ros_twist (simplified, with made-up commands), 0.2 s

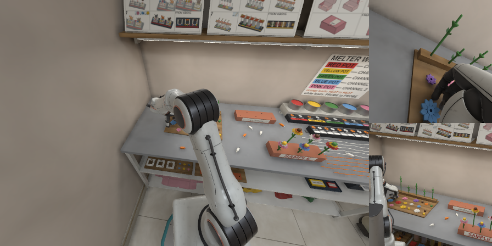R 708 155 9, -1 0 -100, 75 -66 0, 30, tips 23 31 157, 23 102 158, 9 62 105, -14 57 94, -31 55 84. Base. Camera 23 148 688, 70 -8 -71, -12 -99 0

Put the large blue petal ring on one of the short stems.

twist: {linear: {x: -0.001, y: 0.000, z: -0.005}, angular: {x: 0.00, y: 0.00, z: 0.00}}
gripper: {position: 0.031}
thumb: {thumb_x: 0.000, thumb_y: 0.000, thumb_z: 0.000}
index: {index_x: -0.005, index_y: 0.005, index_z: -0.001}
middle: {middle_x: 0.000, middle_y: 0.000, middle_z: 0.000}
ring: {ring_x: 0.000, ring_y: 0.000, ring_z: 0.000}
little: {little_x: 0.000, little_y: 0.000, little_z: 0.000}
cmd_vel: {linear: {x: 0.000, y: 0.000}, angular: {z: 0.00}}
